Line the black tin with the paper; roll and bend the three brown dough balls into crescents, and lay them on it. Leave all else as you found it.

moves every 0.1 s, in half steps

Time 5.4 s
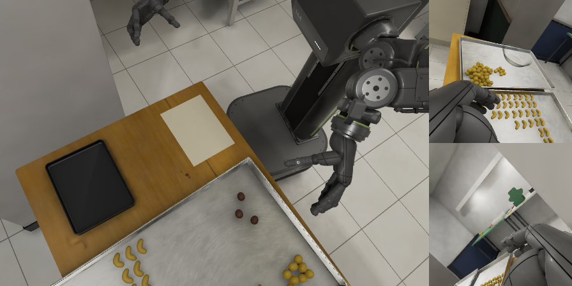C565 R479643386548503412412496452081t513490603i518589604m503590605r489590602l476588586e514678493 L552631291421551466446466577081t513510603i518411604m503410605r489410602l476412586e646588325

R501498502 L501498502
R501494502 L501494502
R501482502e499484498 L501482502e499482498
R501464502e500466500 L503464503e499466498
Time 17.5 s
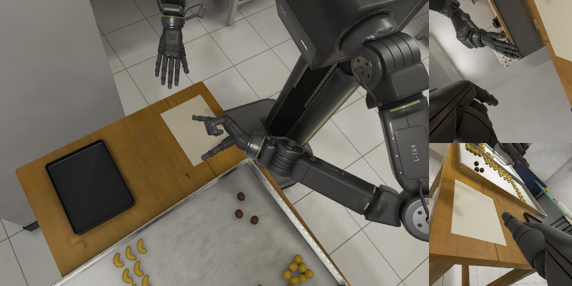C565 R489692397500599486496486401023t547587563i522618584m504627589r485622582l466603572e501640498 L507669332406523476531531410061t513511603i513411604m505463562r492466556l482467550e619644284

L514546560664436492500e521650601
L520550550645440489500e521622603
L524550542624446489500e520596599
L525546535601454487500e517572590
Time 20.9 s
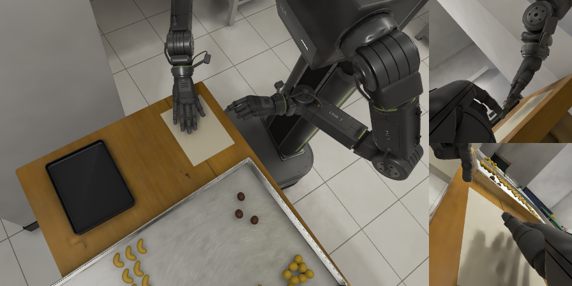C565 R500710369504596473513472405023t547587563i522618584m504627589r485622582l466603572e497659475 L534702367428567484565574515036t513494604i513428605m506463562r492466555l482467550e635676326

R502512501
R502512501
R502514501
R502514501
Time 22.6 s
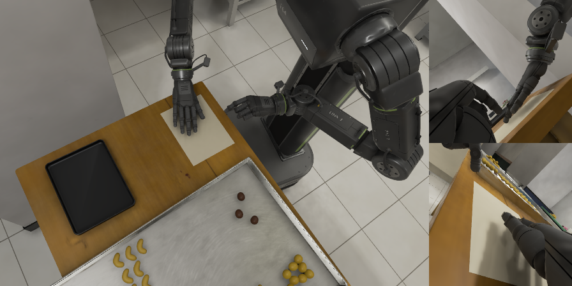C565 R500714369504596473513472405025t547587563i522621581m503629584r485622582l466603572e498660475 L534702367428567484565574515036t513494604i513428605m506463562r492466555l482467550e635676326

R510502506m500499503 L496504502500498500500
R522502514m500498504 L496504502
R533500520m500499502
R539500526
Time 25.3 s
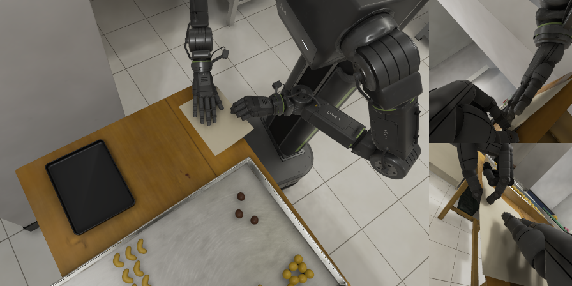C565 R514714378504596473513472405027t547587563i522621581m503633580r485622582l466603572e506663484 L533703367428567483565574515000t517472605i517463599m506463562r492466555l482467550e635677327

Rm500496505
hold
Rm500499501
Rm500499501
hold
R500498503m500499502
R502492507
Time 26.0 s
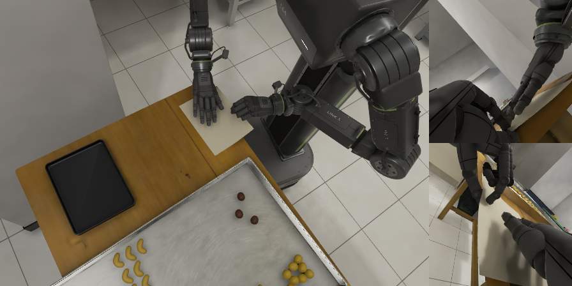C565 R514714378504596473513472405025t547587563i522621581m504629585r485622582l466603572e506663484 L533703367428567483565574515000t517472605i517463599m506463562r492466555l482467550e635677327

R497484516
R487472531502502501500
R474460549502506501500m500500499 L500496500
R451452569503510500500 L497486497499500502500
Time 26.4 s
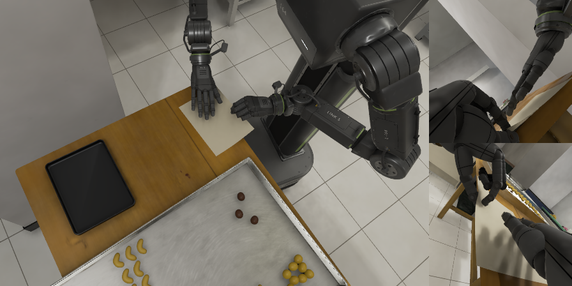C565 R512710383503596473512473405025t547587563i522621581m504628587r485622582l466603572e505658489 L533703367428567483565574515000t517472605i517463599m506463562r492466555l482467550e635677327

R434446585504512501500 L492470493499500504500
R420444595506514500500 L485452490499500507500
R421448590506514500500 L476436485498500509500
R434458575504512501500 L464426477496500510500
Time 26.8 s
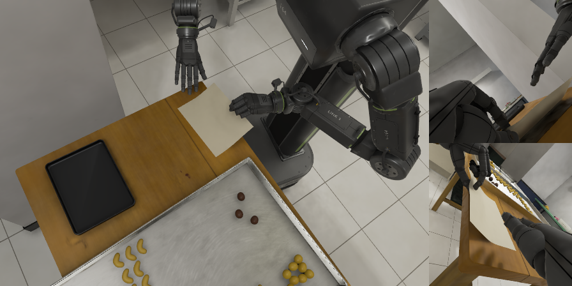C565 R499701399501597475505475403025t547587563i522621581m504628585r485622582l466603572e506642502 L530695365426565483563576515000t517472605i517463599m506463562r492466555l482467550e634677326

R454470553504508501500 L454424468497500513500
R475484529 L442426460497500513500
L433430452498500511500
R499498502 L421438447500504506500e435518468
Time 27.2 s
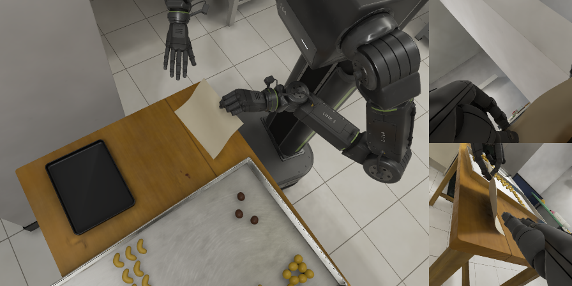C565 R493697406500597477501477403025t547587563i522621581m504628585r485622582l466603572e508636506 L520682359421559482558581513000t517472606i517463599m506463562r492466555l482467550e629679324

L414446441499506502500e420514454
L408454438500508497500e410506442
L405458436500508497500e405498438
L403460434501508496500e403488434
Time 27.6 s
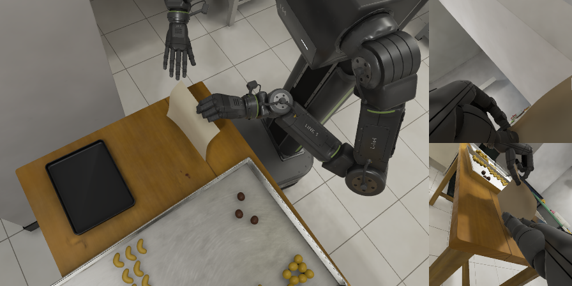C565 R493697406500597477501477403025t547587563i522621581m504628585r485622582l466603572e508636506 L504674349421560485559580511000t517472606i517463599m506463562r492466555l482467550e614681315

L402462433501508496500e405480436
L400470432501506496500e408474441
L402478430501504496500e413470451
L400486429501502496500e418470460
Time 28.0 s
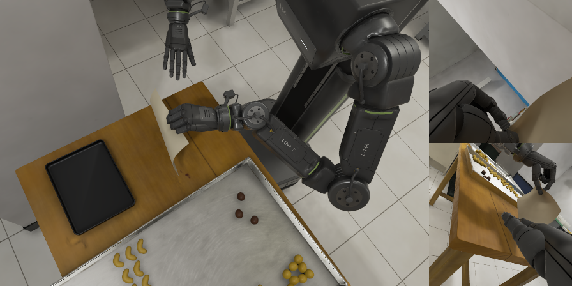C565 R493697406500597477501477403025t547587563i522621581m504628585r485622582l466603572e508636506 L486669337422562489561579509000t517473606i517463599m506463562r492466555l482467550e597677305

L399490428501500496500e420472470
L399494428501500496500e420472476
L397494429501498496500e419470480
L397496429500498494500
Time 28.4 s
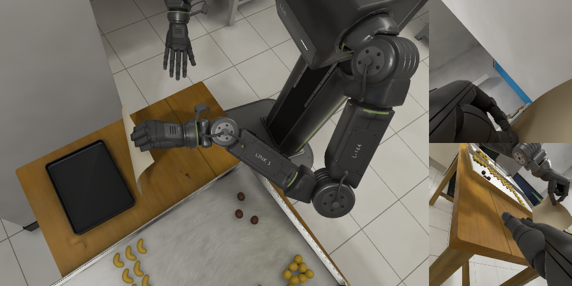C565 R493697406500597477501477403025t547587563i522621581m504628585r485622582l466603572e508636506 L468667325424564490563577509000t517473606i517463599m506463562r492466555l482467550e583672300

L399496430
L402496430500500494500
L408496435
L425496446
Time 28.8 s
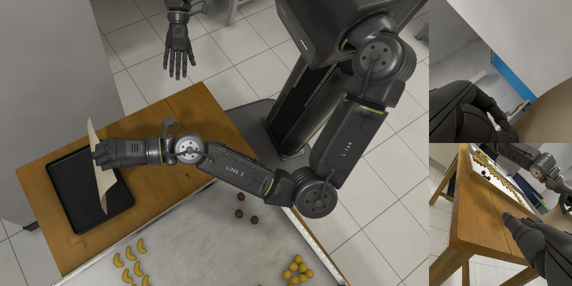C565 R493697406500597477501477403025t547587563i522621581m504628585r485622582l466603572e508636506 L450666313426566490565575509000t517473606i517463599m506463562r492466555l482467550e569665299

L449498461
L474500478501498498500
hold
hold
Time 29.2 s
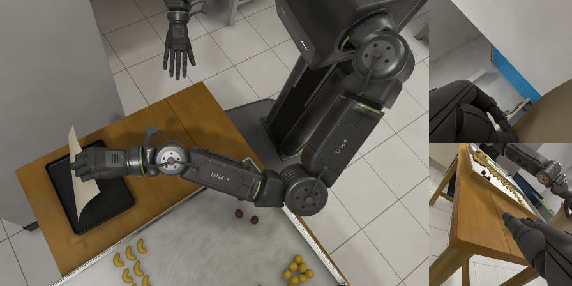C565 R493697406500597477501477403025t547587563i522621581m504628585r485622582l466603572e508636506 L443666308426567490566575509000t517473606i517463599m506463562r492466555l482467550e564663299

hold
hold
hold
hold
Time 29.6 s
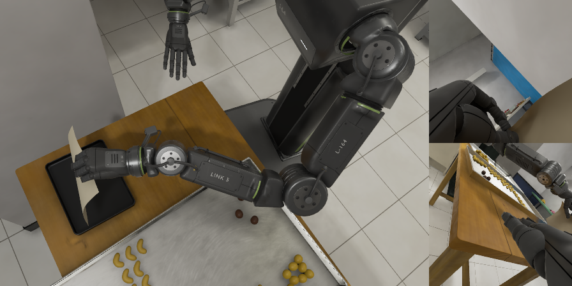C565 R493697406500597477501477403025t547587563i522621581m504628585r485622582l466603572e508636506 L443666308426567489566575510000t517473606i517463599m506463562r492466555l482467550e564663299

hold
hold
hold
hold
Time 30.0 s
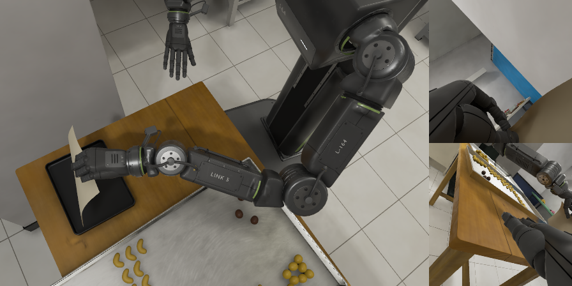C565 R493697406500597477501477403025t547587563i522621581m504628585r485622582l466603572e508636506 L443666308426567489566574510000t517473606i517463599m506463562r492466555l482467550e564663299

hold
hold
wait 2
L503508500
L504520501
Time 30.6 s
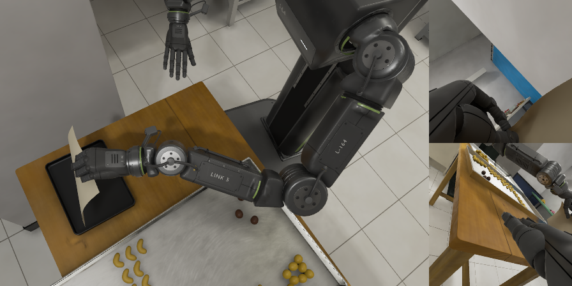C565 R493697406500597477501477403025t547587563i522621581m504628585r485622582l466603572e508636506 L443667308426567489566575510000t517473606i517463599m506463562r492466555l482467550e564663299

L503538503498502499500
L506552502
L507562504
L510562504
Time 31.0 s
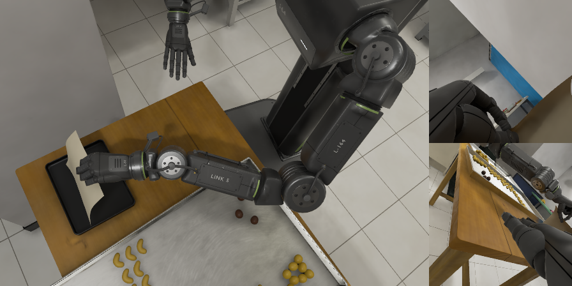C565 R493697406500597477501477403025t547587563i522621581m504628585r485622582l466603572e508636506 L443675308427567490567574509000t517473606i517463599m506463562r492466555l482467550e565667303

L513558506501500498500e510526522
L518552510503500497500
L521548510502500494500
L522546511502500494500
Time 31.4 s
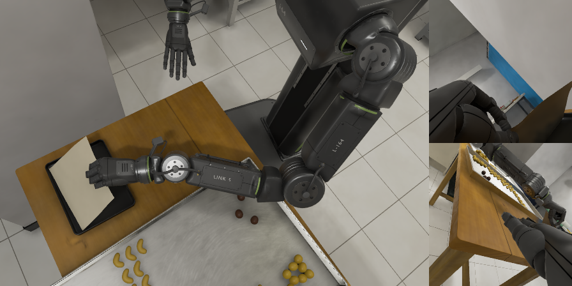C565 R493697406500597477501477403025t547587563i522621581m504628585r485622582l466603572e508636506 L446685310428568490568573509000t517473606i517463599m506463562r492466555l482467550e568671306

L522544511504500495500
L521542510504500495500
L516534509504500495500
L512524508
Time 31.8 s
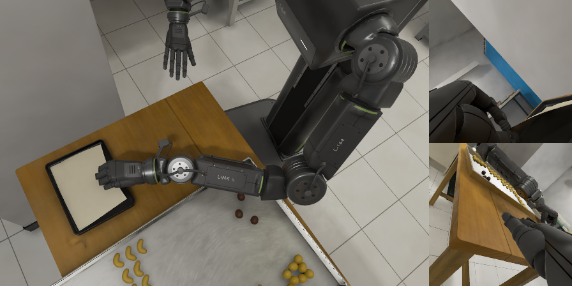C565 R493697406500597477501477403025t547587563i522621581m504628585r485622582l466603572e508636506 L449693312430571492570571511000t517473606i517463599m506463562r492466555l482467550e571675308

L509514505
hold
hold
hold
hold
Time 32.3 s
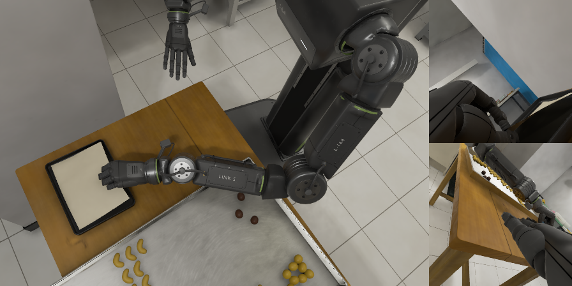C565 R493697406500597477501477403025t547587563i522621581m504628585r485622582l466603572e508636506 L450695312430571492570570511000t517473606i517463599m506463562r492466555l482467550e571676309

Lt495503499i498491505
Lt494509498i494473507
Lt495516498i493464505
Lt499517500i496475502
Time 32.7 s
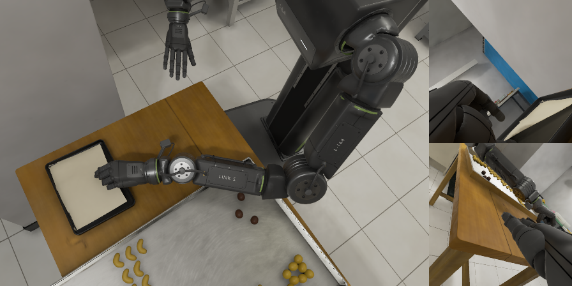C565 R493697406500597477501477403025t547587563i522621581m504628585r485622582l466603572e508636506 L450695312430571492570570511022t511483604i511434606m506463562r492466555l482467550e571676309

Li500490500
Lt501505500
Lt501501500i501501500
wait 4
L503498500
L506496502
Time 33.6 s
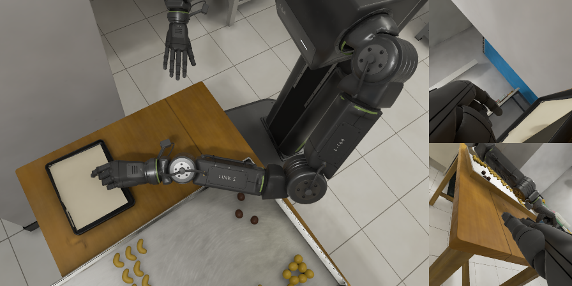C565 R493697406500597477501477403025t547587563i522621581m504628585r485622582l466603572e508636506 L450695312430571492570570511032t513491604i512430605m506463562r492466555l482467550e571675309

L515490507
L525484514
L537478522
L546468527
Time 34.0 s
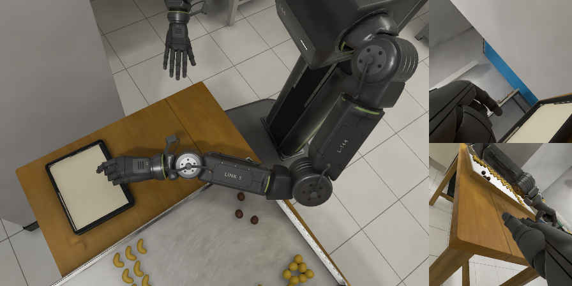C565 R493697406500597477501477403025t547587563i522621581m504628585r485622582l466603572e508636506 L454692315430571492570570511031t513491604i512430605m506463562r492466555l482467550e575676308

L557456532501500498500
L569448528504498498500
L586454508514496493500e562476456
L602468483523492488500e580464445
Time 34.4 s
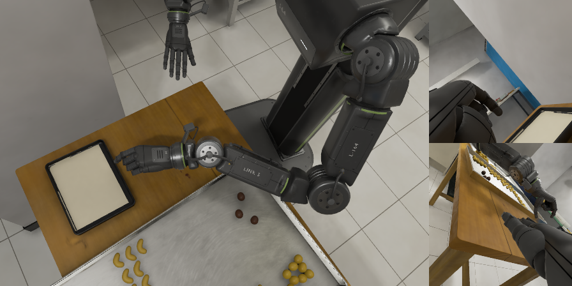C565 R493697406500597477501477403025t547587563i522621581m504628585r485622582l466603572e508636506 L467684318432573494572568516031t513491604i512430605m506463562r492466555l482467550e584674303

L618484457533488484500
L629498440541486480500
L634504428545486478500
L638508424547486477500
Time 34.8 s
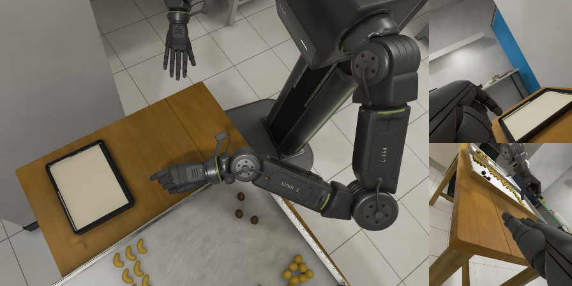C565 R493697406500597477501477403025t547587563i522621581m504628585r485622582l466603572e508636506 L490684308441580508577553537031t513491604i512430605m506463562r492466555l482467550e603664293

L638508424548484475500e615362441
L634508426545484476500
L609504439537486479500
L582502458529490485500
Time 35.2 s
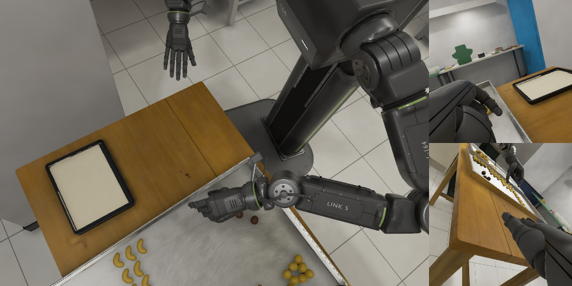C565 R493697406500597477501477403025t547587563i522621581m504628585r485622582l466603572e508636506 L512685296450583524578531554031t513491604i512430605m506463562r492466555l482467550e622639284

L562502469523494488500
L556504472520494489500
L559504469520494489500
L571504461523492488500e562488530
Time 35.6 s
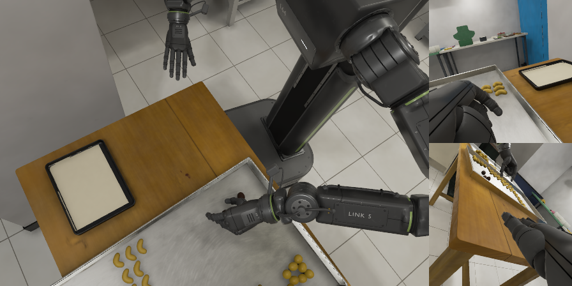C565 R493697406500597477501477403025t547587563i522621581m504628585r485622582l466603572e508636506 L522686292455583534578517561031t513491604i512430605m506463562r492466555l482467550e628628283

L582504455526490485500e573508545
L585502452526490485500e572522552
L575502459525492487500e561524548
L560502470521494491500e544520538
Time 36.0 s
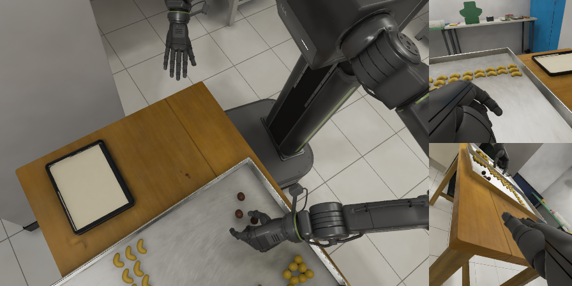C565 R493697406500597477501477403025t547587563i522621581m504628585r485622582l466603572e508636506 L536687284459580544574501567031t513491604i512430605m506463562r492466555l482467550e641630292

L536500483e524514524
hold
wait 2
L502500504
hold
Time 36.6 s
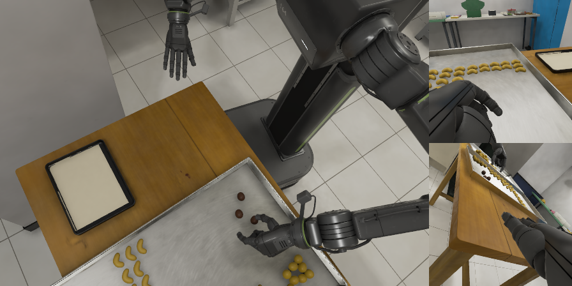C565 R493697406500597477501477403025t547587563i522621581m504628585r485622582l466603572e508636506 L539687282460579546574498567031t513491604i512430605m506463562r492466555l482467550e644632295

L505502504t500496500i500504500
L509506508t500495500i500505500
L518516516502500501500t500495500i500505500e515518519
L529530525t500496500i500505500e525540538
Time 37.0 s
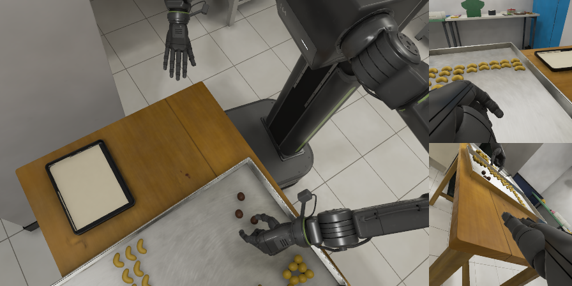C565 R493697406500597477501477403025t547587563i522621581m504628585r485622582l466603572e508636506 L540688283460579546574498567025t513487605i512434605m506463562r492466555l482467550e645633296

L535540530502502501500t500496500i500505500e530554550
L530542529t500499500i500502500e525556551
L521542521t500489498i501511498m500500499r500500499l500500499e514554544
L511540512t500498500i500501500m500500501r500500501l501500500e505552536
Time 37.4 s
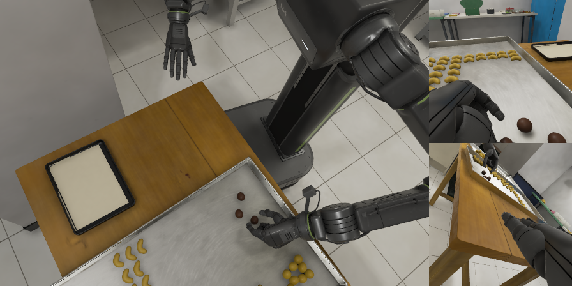C565 R493697406500597477501477403025t547587563i522621581m504628585r485622582l466603572e508636506 L545696288460578547574498567018t513483604i513440605m506463562r492466555l482467550e649642304

L506536505l501500500e498548530
L503528503r500500501l500500501e496540523
L502518501e496530517
L502510501
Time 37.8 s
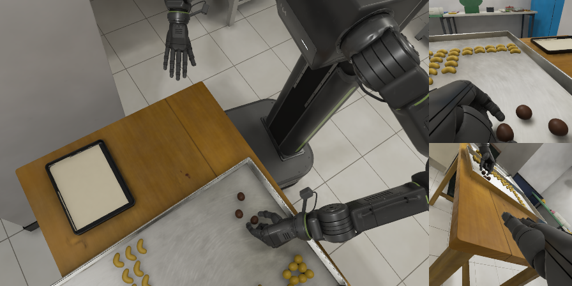C565 R493697406500597477501477403025t547587563i522621581m504628585r485622582l466603572e508636506 L546701289460578547575498567018t513482604i513440605m506463563r492466556l482467550e649650309

hold
hold
hold
Lt500495500i500504500
Lt500494500i500506500
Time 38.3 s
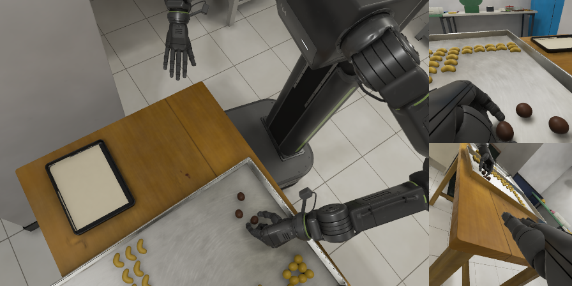C565 R493697406500597477501477403025t547587563i522621581m504628585r485622582l466603572e508636506 L546702289460579547575498567017t513481605i513440605m506463563r492466556l482467551e649650309

hold
Lt500497499i500504499m500500499r500500499l500500499
Lt500497499i501503499m500500498r500500498l500500498
Lm500500497
Li500502500r500500498l500500498
Lt500498500
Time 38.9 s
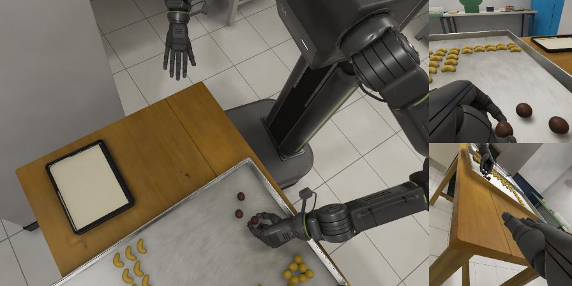C565 R493697406500597477501477403025t547587563i522621581m504628585r485622582l466603572e508636506 L546702289460579547575498567008t513476604i513446605m506463560r492466553l482467548e649650309

hold
Lm500500499r500500499
Lt500498500
Li501502500
R501500498 L502494501
R505504494497498500500 L502478501l501499500e504510511
R510512485494498500500 L499460504i500502499e502514515
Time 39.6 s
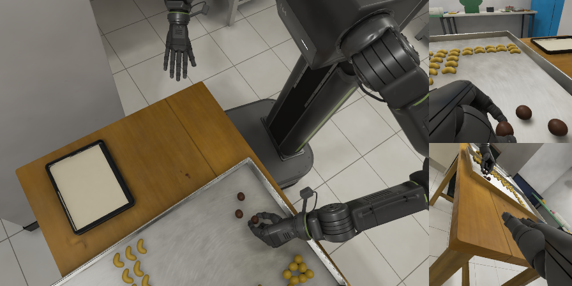C565 R493697405500597477502477403025t547587563i522621581m504628585r485622582l466603572e508637506 L546700289460578547575498567007t513475604i513446606m506463559r492466553l482467548e649651310

R518520473490496499500 L493440515500506500500m500500501e502506507
R525526466487494499500 L477434536498514499500r500500501
R527530460486492498500 L454446571496528499500
R528532458486492498500 L431466604494540498500t500497500i500502500
